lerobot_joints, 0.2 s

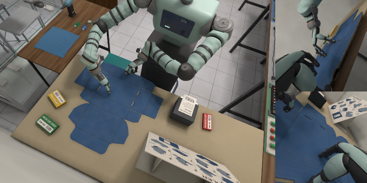R joints 48 47 -28 83 109 -86 -16, 546 -209 14, -4 2 -100, 38 93 1, 70, tips 12 0 106, 18 76 108, 3 90 105. L joints 85 7 -95 106 53 -126 144, 403 -121 24, 48 3 -88, -84 31 -44, 33, tips 14 -8 91, 13 -69 92, 5 -36 62. Torso joints 230. Base. Camera 929 127 905, -45 -15 -88, -47 88 9
{"right_j1.pos": 47.7, "right_j2.pos": 46.9, "right_j3.pos": -28.4, "right_j4.pos": 82.9, "right_j5.pos": 109.1, "right_j6.pos": -86.5, "right_j7.pos": -16.0, "right_grip.pos": 87, "right_thumb_x.pos": 12.4, "right_thumb_y.pos": 0.5, "right_thumb_z.pos": 106.1, "right_index_x.pos": 17.6, "right_index_y.pos": 75.9, "right_index_z.pos": 107.7, "right_middle_x.pos": 3.1, "right_middle_y.pos": 90.1, "right_middle_z.pos": 104.8, "left_j1.pos": 85.0, "left_j2.pos": 7.5, "left_j3.pos": -95.0, "left_j4.pos": 106.4, "left_j5.pos": 53.3, "left_j6.pos": -125.6, "left_j7.pos": 144.2, "left_grip.pos": 41, "left_thumb_x.pos": 13.8, "left_thumb_y.pos": -7.6, "left_thumb_z.pos": 91.5, "left_index_x.pos": 13.1, "left_index_y.pos": -69.3, "left_index_z.pos": 91.8, "left_middle_x.pos": 5.4, "left_middle_y.pos": -36.4, "left_middle_z.pos": 62.4, "t1.pos": 230.2, "forward.pos": 0.0, "left.pos": 0.0, "turn_left.pos": 0.0}

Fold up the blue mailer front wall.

{"right_j1.pos": 47.5, "right_j2.pos": 46.3, "right_j3.pos": -28.7, "right_j4.pos": 81.8, "right_j5.pos": 108.8, "right_j6.pos": -86.5, "right_j7.pos": -16.7, "right_grip.pos": 67, "right_thumb_x.pos": 13.1, "right_thumb_y.pos": 13.1, "right_thumb_z.pos": 107.6, "right_index_x.pos": 17.8, "right_index_y.pos": 72.9, "right_index_z.pos": 107.9, "right_middle_x.pos": 3.9, "right_middle_y.pos": 81.5, "right_middle_z.pos": 106.5, "left_j1.pos": 84.7, "left_j2.pos": 6.6, "left_j3.pos": -95.9, "left_j4.pos": 106.4, "left_j5.pos": 51.3, "left_j6.pos": -131.7, "left_j7.pos": 146.5, "left_grip.pos": 37, "left_thumb_x.pos": 11.0, "left_thumb_y.pos": -10.5, "left_thumb_z.pos": 90.8, "left_index_x.pos": 13.2, "left_index_y.pos": -69.0, "left_index_z.pos": 91.6, "left_middle_x.pos": 5.4, "left_middle_y.pos": -36.4, "left_middle_z.pos": 61.8, "t1.pos": 229.5, "forward.pos": 0.1, "left.pos": 0.0, "turn_left.pos": 0.0}
